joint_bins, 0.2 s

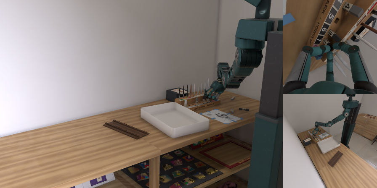R joints 39 50 51 1 -98 -39, 614 -345 72, 68 -1 -73, 73 2 68, 12, tips 0 -8 147, 16 9 151, -15 8 151. Torso joints 632. Base. Camera -838 1275 747, 77 -56 -30, -58 -81 0

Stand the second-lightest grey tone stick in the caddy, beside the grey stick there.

128 121 151 125 112 124 30 128 123 130 128 129 129 127 129 129 128 128 128 128
